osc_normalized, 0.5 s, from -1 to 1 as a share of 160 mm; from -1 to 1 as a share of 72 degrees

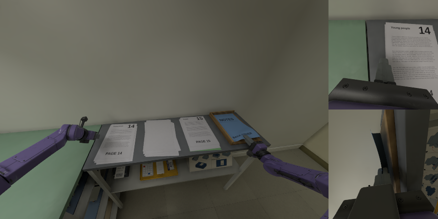R 547 -645 903, 100 -3 -7, -7 0 -100, 2. L 680 360 932, 55 -15 -82, -27 -96 0, 0. Base. Camera 137 -13 1510, 80 -12 -59, -15 -99 0

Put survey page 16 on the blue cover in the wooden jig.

[-0.022, -0.008, -0.002, 0.000, 0.000, 0.000, 0.73, 0.000, 0.000, 0.000, 0.000, 0.000, 0.000, 1.00, 0.000, 0.000, 0.000]
